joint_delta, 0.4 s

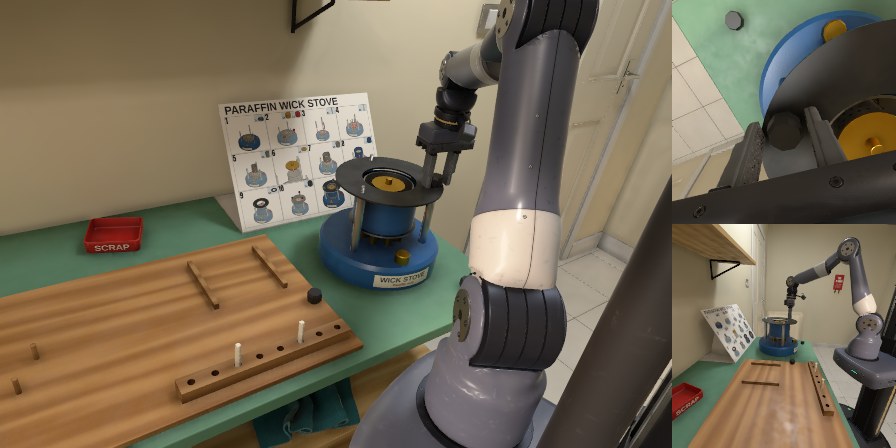R joints 51 31 79 0 70 154, 359 -362 214, 0 0 -100, 41 91 0, 40. Torso joints 497. Base. Camera -44 524 650, 51 -69 -51, -77 -64 10

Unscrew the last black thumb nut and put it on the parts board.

R499500500500500502483
